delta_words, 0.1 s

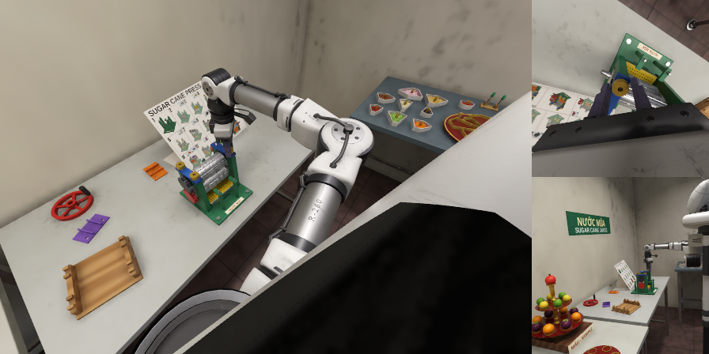R -126 462 532, 0 100 0, 2 0 -100, 36. Base. Head -34 49. Camera 666, 0 75 66, 100 0 0

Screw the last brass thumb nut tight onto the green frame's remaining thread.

R up 16 B500500500
